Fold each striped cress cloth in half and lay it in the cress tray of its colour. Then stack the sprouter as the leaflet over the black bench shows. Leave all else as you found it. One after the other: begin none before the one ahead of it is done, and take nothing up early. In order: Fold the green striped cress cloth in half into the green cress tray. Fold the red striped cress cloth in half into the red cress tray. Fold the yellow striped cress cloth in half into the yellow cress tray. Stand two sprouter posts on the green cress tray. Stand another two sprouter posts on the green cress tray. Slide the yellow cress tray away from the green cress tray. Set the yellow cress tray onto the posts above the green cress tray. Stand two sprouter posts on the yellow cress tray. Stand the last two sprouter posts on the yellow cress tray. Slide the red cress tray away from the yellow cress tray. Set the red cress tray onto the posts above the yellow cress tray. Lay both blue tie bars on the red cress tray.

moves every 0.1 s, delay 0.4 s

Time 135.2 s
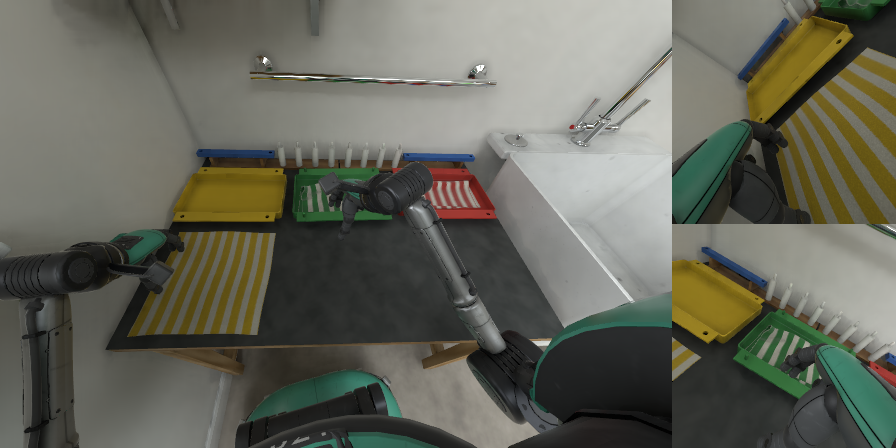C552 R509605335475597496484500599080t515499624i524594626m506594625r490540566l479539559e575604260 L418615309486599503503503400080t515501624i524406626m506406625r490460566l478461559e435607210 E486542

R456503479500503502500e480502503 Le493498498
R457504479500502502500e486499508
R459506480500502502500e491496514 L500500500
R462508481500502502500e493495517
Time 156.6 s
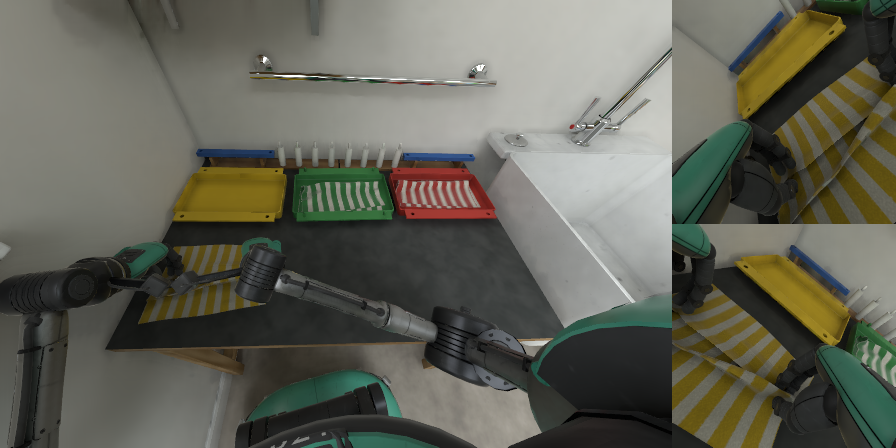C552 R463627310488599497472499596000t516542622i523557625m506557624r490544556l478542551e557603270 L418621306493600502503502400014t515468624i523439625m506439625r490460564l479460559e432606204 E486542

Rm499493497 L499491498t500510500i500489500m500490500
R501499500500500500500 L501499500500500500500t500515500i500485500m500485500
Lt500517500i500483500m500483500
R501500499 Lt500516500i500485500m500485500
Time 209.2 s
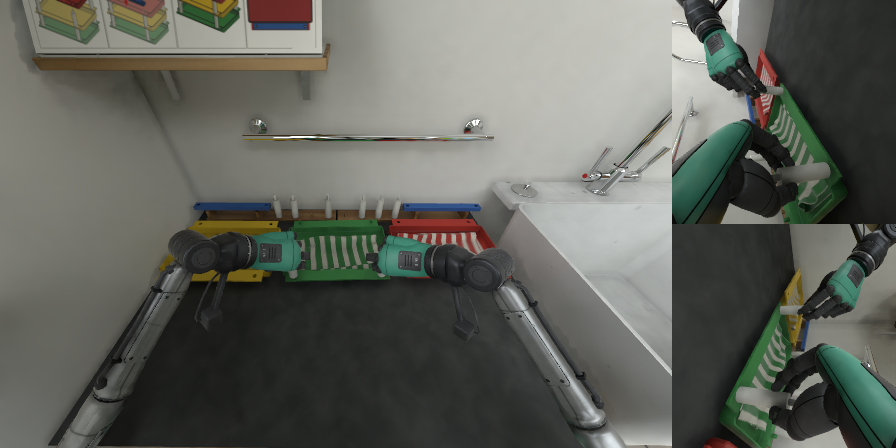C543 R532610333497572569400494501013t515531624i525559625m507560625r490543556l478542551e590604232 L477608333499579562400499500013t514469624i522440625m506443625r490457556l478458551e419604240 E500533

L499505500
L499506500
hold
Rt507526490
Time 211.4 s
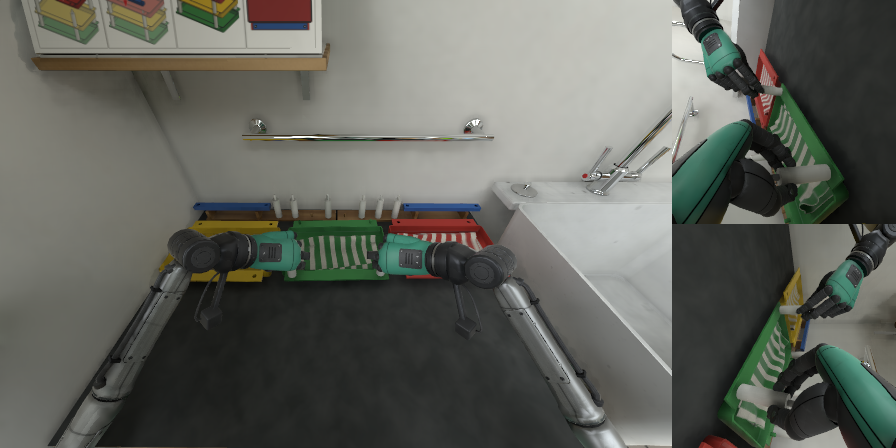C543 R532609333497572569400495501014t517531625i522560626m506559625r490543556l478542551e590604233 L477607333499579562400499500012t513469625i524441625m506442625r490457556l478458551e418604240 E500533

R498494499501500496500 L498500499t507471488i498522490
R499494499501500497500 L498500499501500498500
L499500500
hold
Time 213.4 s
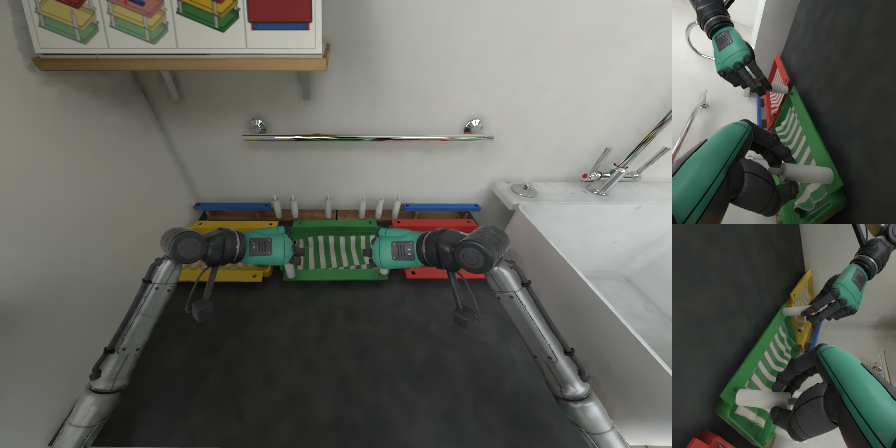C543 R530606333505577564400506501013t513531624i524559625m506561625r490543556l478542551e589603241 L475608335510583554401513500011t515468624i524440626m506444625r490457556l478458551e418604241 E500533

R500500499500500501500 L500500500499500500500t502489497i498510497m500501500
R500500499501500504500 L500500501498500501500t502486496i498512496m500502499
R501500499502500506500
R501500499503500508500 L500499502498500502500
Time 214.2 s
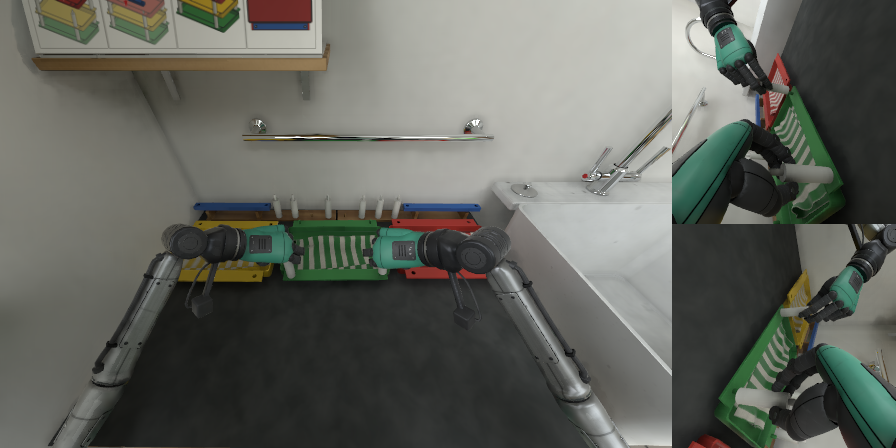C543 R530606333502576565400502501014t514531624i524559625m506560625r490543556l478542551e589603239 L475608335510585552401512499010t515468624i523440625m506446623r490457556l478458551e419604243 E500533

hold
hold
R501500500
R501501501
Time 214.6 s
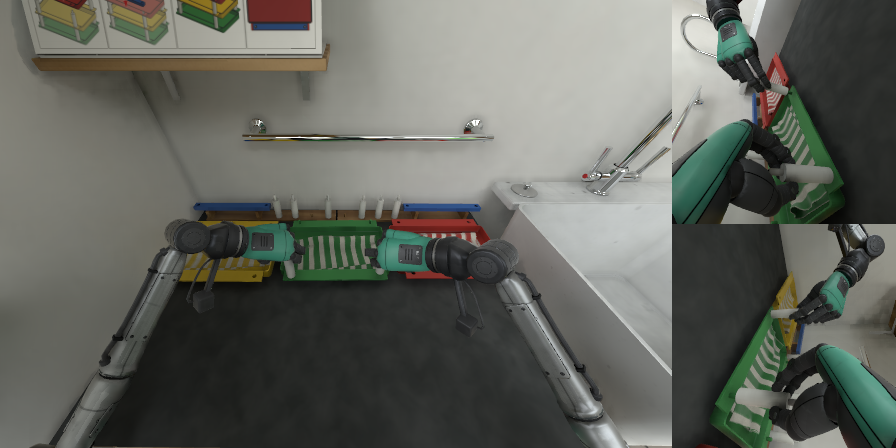C543 R530606333494574567400491501014t514531624i524559625m506560625r490543556l478542551e589604234 L475608336509587549401510499010t515468624i523440625m506446622r490457556l478458551e420604245 E500533

R501502501
R500503500
R500503499501500500500
R500504499
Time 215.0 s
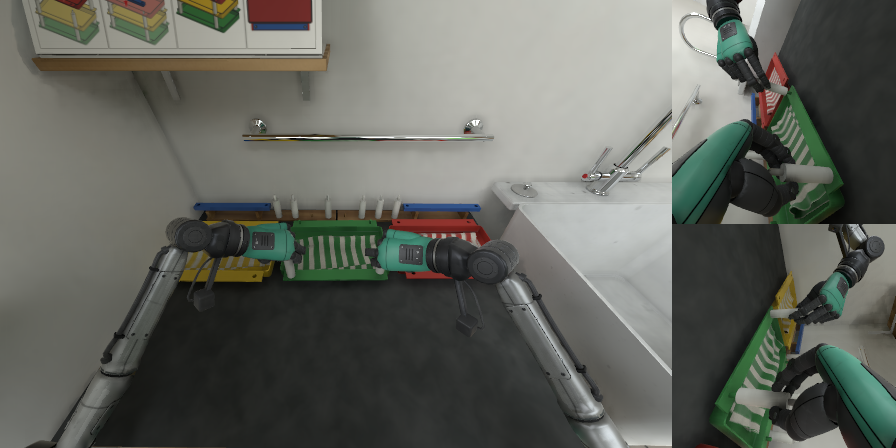C543 R530606333494574567400491501014t514531624i524559625m506560625r490543556l478542551e590604234 L475608336508587549401510499010t515468624i523440625m506446622r490457556l478458551e420604245 E500533

R499504499
R499505500
R499504500501500499500
R500503500
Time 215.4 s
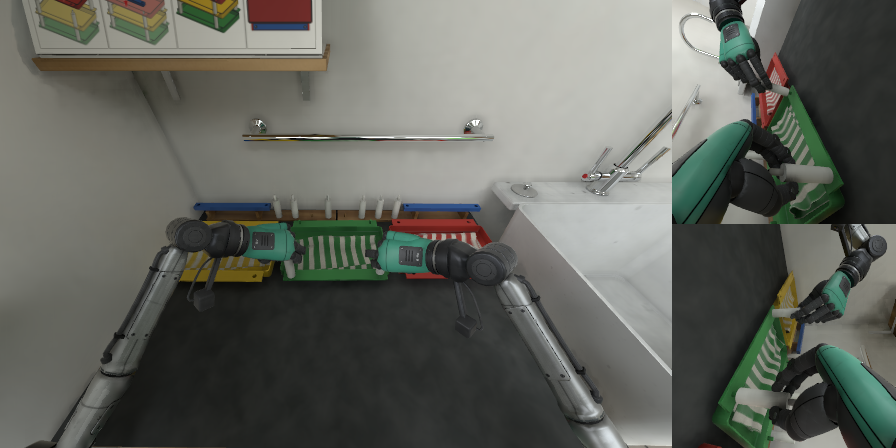C543 R530607333494573568400491501014t514531624i524559625m506560625r490543556l478542551e590604233 L475608336508587549401510499010t515468624i523440625m506446622r490457556l478458551e420604245 E500533

Rt506523492m500492496
hold
hold
R500501500e497502499
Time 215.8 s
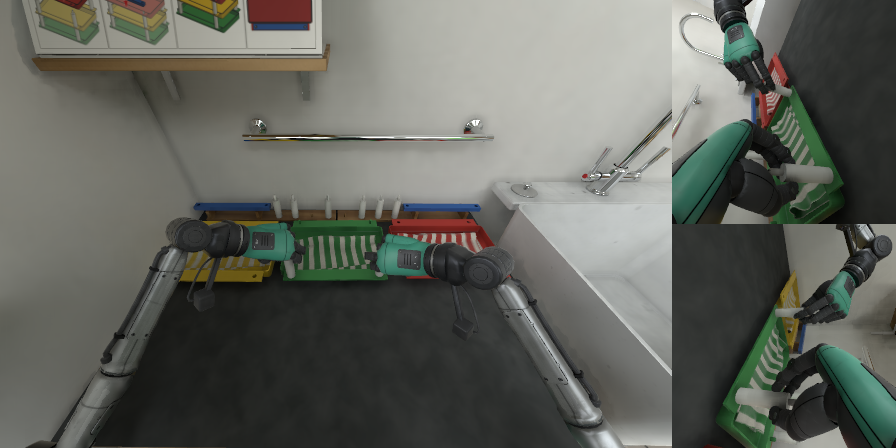C543 R530609333495573569400492501014t514531624i524559625m506560625r490543556l478542551e589604232 L475608336508587549401510499010t515468624i523440625m506446622r490457556l478458551e420604245 E500533

R500502500
R500503500
R500504500
R500505499
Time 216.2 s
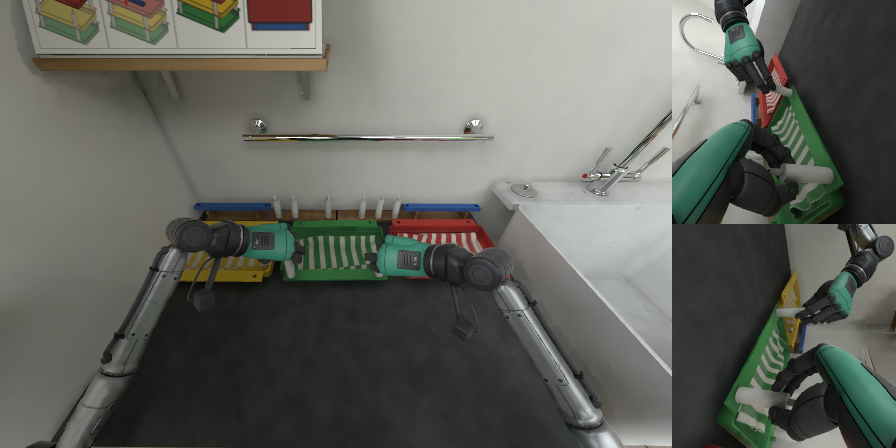C543 R530609333495573569400492501014t515531625i524559625m507560625r490543556l478542551e590604232 L475608336508587549401510499010t515468624i523440625m506446622r490457556l478458551e420604245 E500533

R500507499
R501508500 Lt501487497i498513496
R501509500
R501510500t508523492
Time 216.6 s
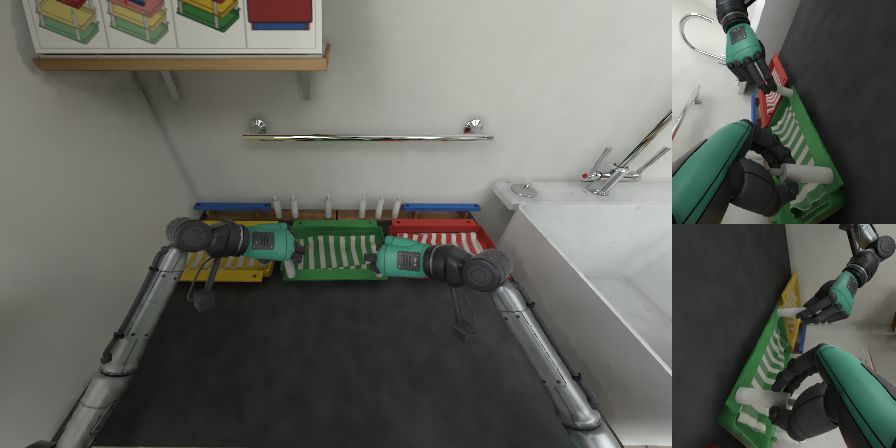C543 R530610333495572569400492501014t515531624i524559625m507560625r490543556l478542551e589604232 L475608336508587549401510499010t515468624i523440625m506446622r490457556l478458551e420604245 E500533

R501510500
hold
Rt504523492i498489496m499490496
R501510501
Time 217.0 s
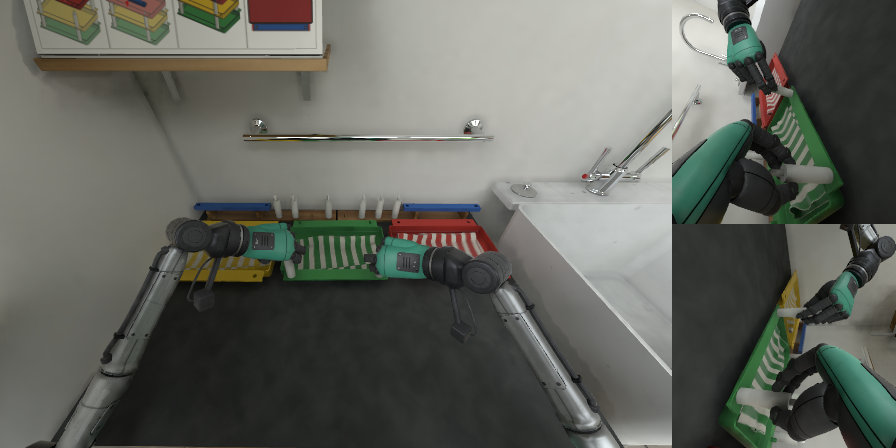C543 R530611333494572570400492501013t513531624i524559625m507561625r490543556l478542551e589605231 L475608336508587549401510499010t514468625i523440626m506446622r490457556l478458551e420604246 E500533

hold
hold
R501510501
R501511501
R501512501
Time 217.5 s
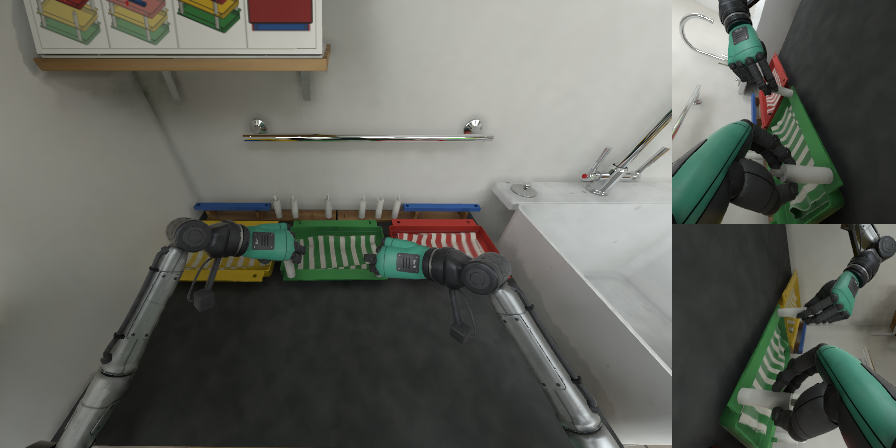C543 R530611333494572570400492501013t511532624i524559625m506561625r490543556l478542551e589605231 L475608336508587549401510499010t514468625i523440626m506446622r490457556l478458551e420604246 E500533

R501513501
R501513501
R501513501
hold
hold
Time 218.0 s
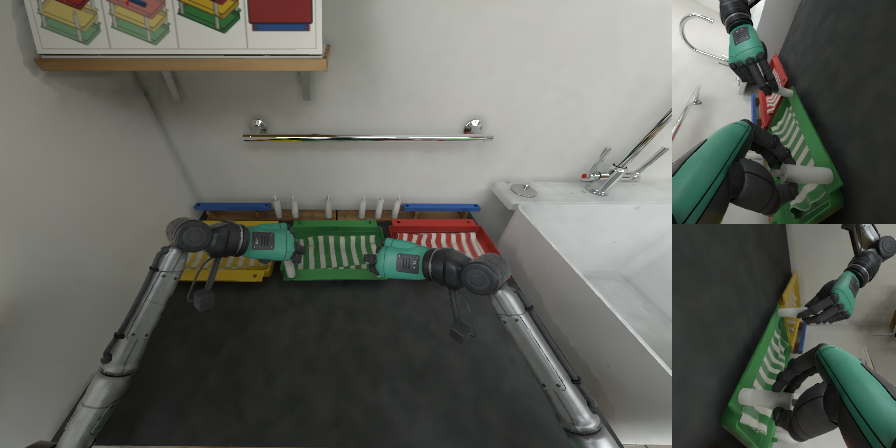C543 R530611333494571570400491501013t510532624i524559625m506561626r490543556l478542551e589605231 L475608336508587549401510499010t514468625i523440626m506446622r490457556l478458551e420604246 E500533

Lt503486495m500501500
hold
hold
R501510502
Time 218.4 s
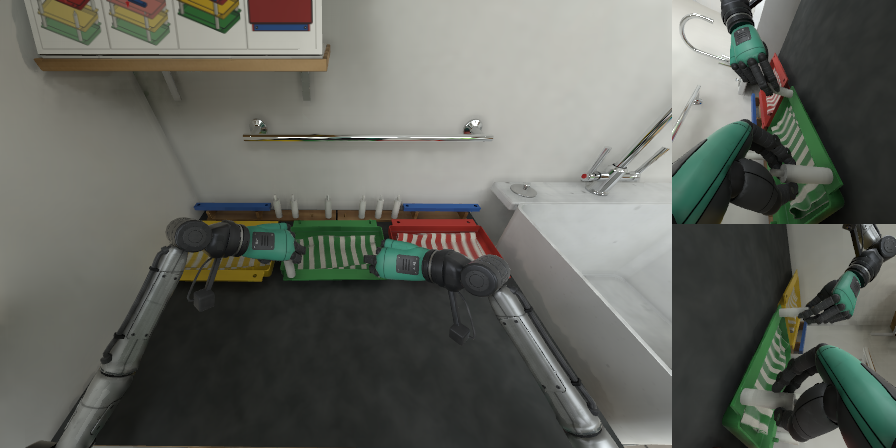C543 R530612333494571570400491501013t508532623i524558625m506562626r490543556l478542551e589605230 L475608336508587549401510499010t514468625i523440626m506446622r490457556l478458551e420604246 E500533

R501509502
R501507501
R501504501
R500502501
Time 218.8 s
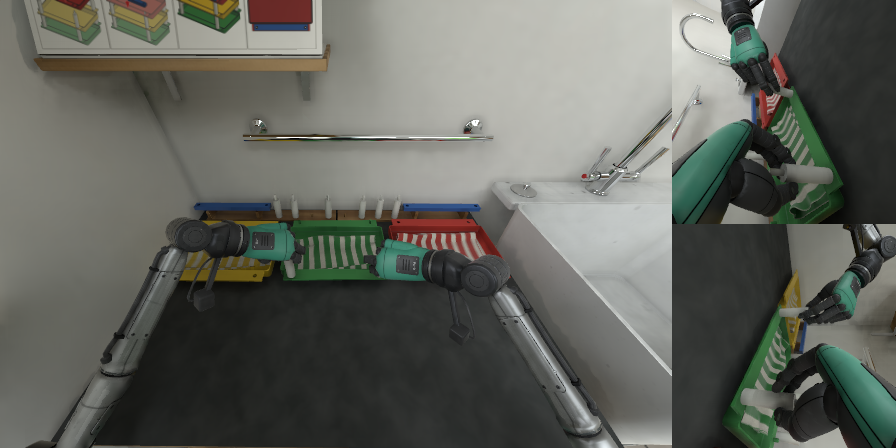C543 R530612333494571570400491501013t508532623i524558625m506562626r490543556l478542551e589605230 L475608336508587549401510499010t515468624i523440626m506446623r490457556l478458551e420604246 E500533

R500500501
R500498501
R500497501
R500496501
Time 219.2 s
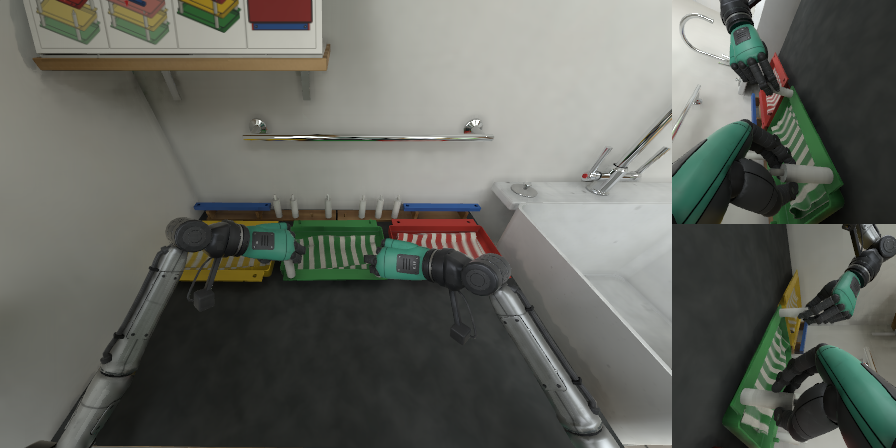C543 R530611333494572569400492501013t509532624i524559625m506562626r490543556l478542551e589604230 L475608336508587549401510499010t515468624i523440626m506446623r490457556l478458551e420604246 E500533

R500496500t505522492m500489494
R500497500
hold
hold
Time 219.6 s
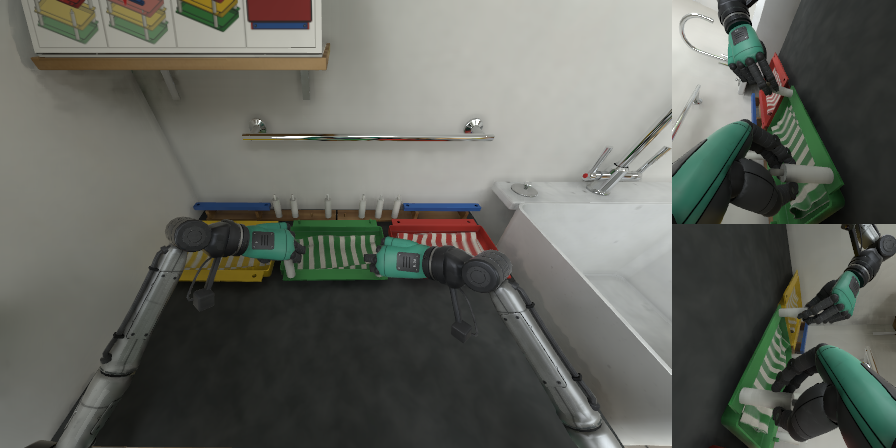C543 R530611333495573569400492501013t510532624i524559625m506562626r490543556l478542551e589604231 L475608336508587549401510499010t515468624i523440626m506446623r490457556l478458551e420604245 E500533

hold
R500501500
R500503500
R500505500
R500505500
hold
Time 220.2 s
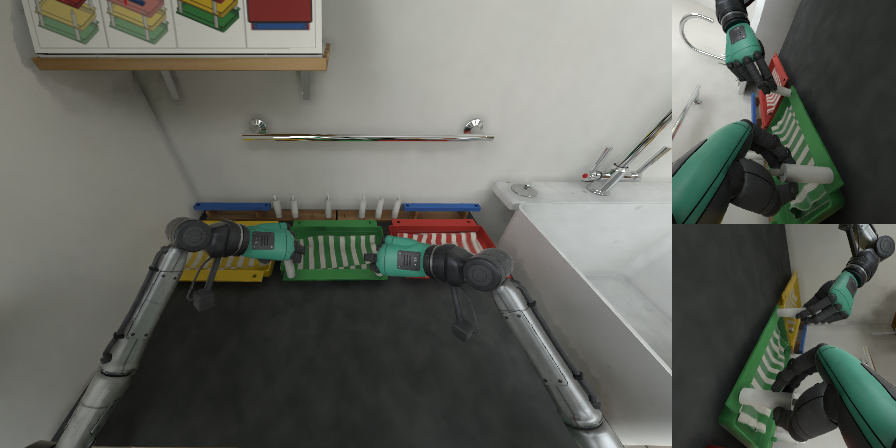C543 R530610333495573569400492501013t510532624i524559625m507562626r490543556l478542551e589604232 L475608336508587549401510499010t515468624i523440626m506446623r490457556l478458551e420604245 E500533

L499501500
hold
hold
Lt502485496i498513495m499502499
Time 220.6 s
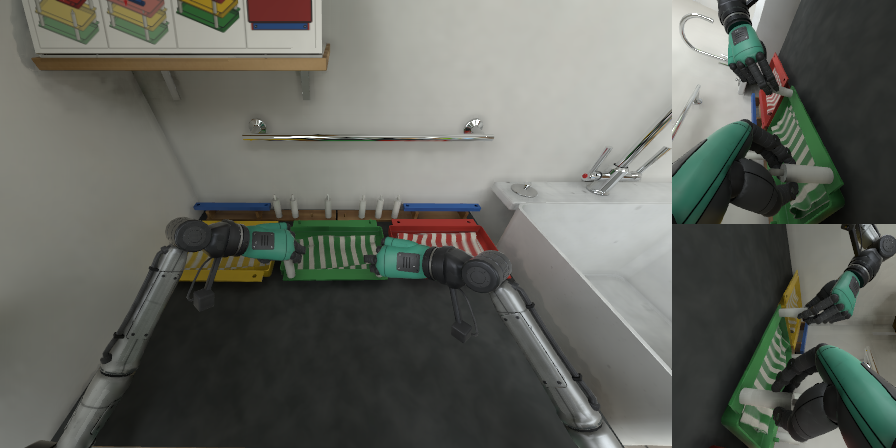C543 R530611333495573569400492501013t510532624i524559625m507562626r490543556l478542551e589604231 L475608336508587549401510499010t515468624i523440626m506446623r490457556l478458551e420604245 E500533

Rt503511497i499494498m499494498 L500500500500500500500t501492498i499507498m500501500
Rt501500500i500499500m500499500 Lt501500500i500500501m501500500
Rt500499500i500501500m500501500 Lt500501500i500499500m501498500
Rt500499500i500502500m500502500 Lt500502500i500499500m500498500
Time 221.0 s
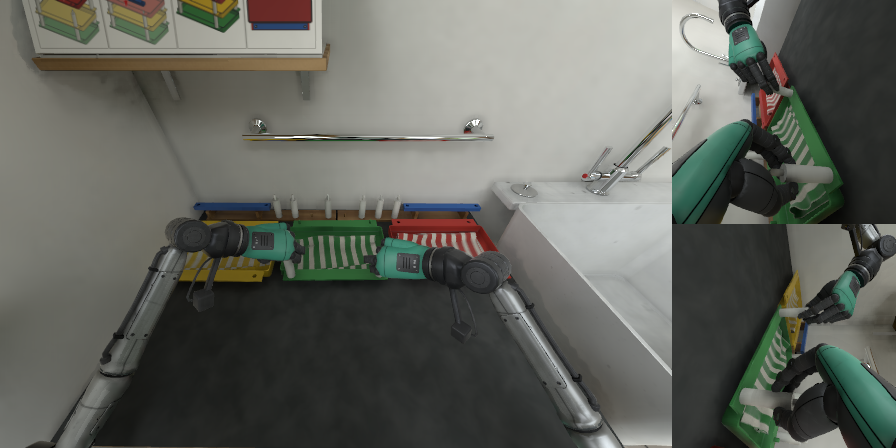C543 R530611333495573569400492501013t510532624i524559625m507562625r490543556l478542551e589604231 L475608336508587549401510499009t515468624i523440626m506447623r490457556l478458551e420604245 E500533

Rt500499500i500503500m500502500 Lt500502500i500498499m500497500
Rt500498500i500503500m500503500 Lt500503499i500497499m500497500
Rt503492500i500511499m500507499r500500503l501498502 L500500500t500507499i500491499m500488501r500501504l501501503
Rt504493500i499510499r500499504l500499503 Lt500507500i500491500m500487502
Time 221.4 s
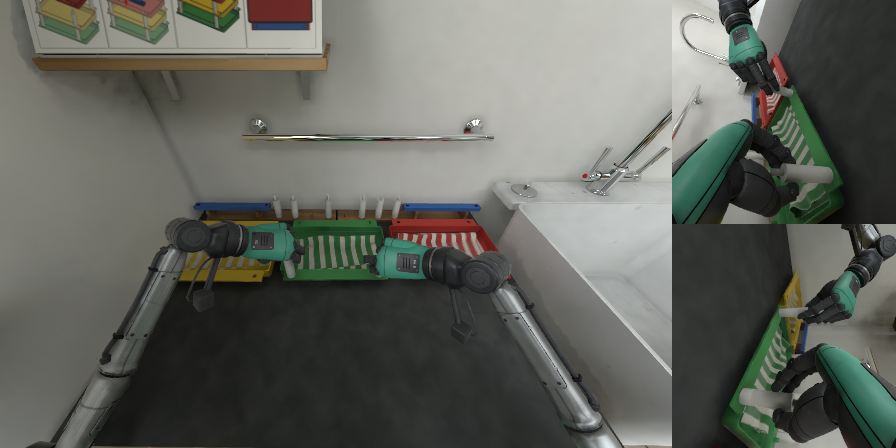C543 R530611333495573569400492501016t509530624i525560626m507563626r490543556l478542551e589604231 L475608336508587549401510499012t515470624i524439626m507446623r490457556l478458551e420604245 E500533

Rt504495500i499507500r500498507l501498506 Lm500489502r500502507l501502506
Rl500500504 Li500498500
Rt502499500r499500503l500500502 Lm500497500r500499503l500500503
Rr500500502l500500502 Lr500500502l500500502
